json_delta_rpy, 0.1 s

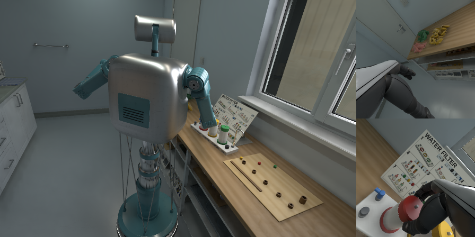R 486 -227 149, -1 0 -100, 77 -64 0, 53, tips 13 12 124, 23 80 125, 6 78 126. L 328 482 282, 0 0 -100, -100 0 0, 96, tips 15 12 123, 21 -106 124, 4 -106 125. Base. Camera -847 -486 741, 85 31 -43, 38 -92 8

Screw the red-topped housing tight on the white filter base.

{"right": {"rotation": {"roll": -0.1, "pitch": -0.1, "yaw": -11.1}, "grip": 0.39, "thumb": {"thumb_x": 0.3, "thumb_y": -0.9, "thumb_z": -0.1}}}
